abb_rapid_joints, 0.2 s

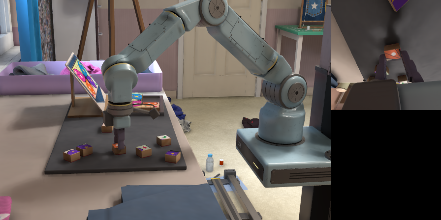R joints -17 44 10 82 -26 64 0, 607 236 43, 1 0 -100, 22 -98 0, 31. Torso joints 374. Camera 625 1346 482, -12 -95 -30, -99 12 1
MoveAbsJ [-17.3,44.1,10.3,81.8,-26.1,63.9,-0.4], vmax, fine, tool0;
g_MoveTo 31.0;
Set_torso [374.3];

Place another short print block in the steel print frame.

MoveAbsJ [-17.1,42.5,10.3,80.9,-26.6,66.8,-1.8], vmax, fine, tool0;
g_MoveTo 26.5;
